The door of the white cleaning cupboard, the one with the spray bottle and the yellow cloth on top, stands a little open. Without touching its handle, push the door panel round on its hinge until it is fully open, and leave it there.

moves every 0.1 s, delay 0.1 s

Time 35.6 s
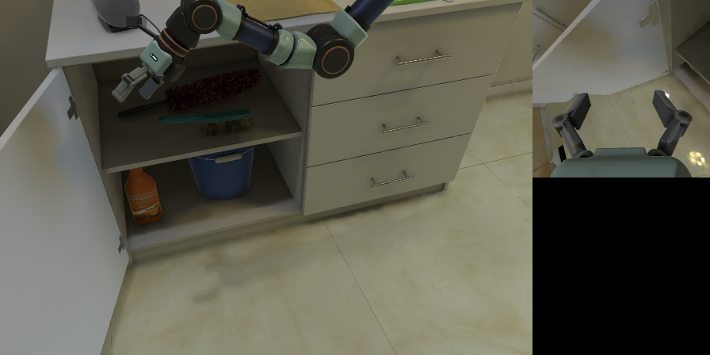C542 R428621449432570477521548585096e534613484

hold
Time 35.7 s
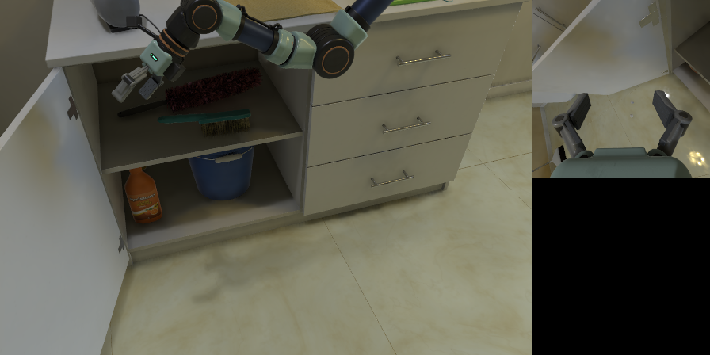C542 R428621449432570477521548585096e534613484

done
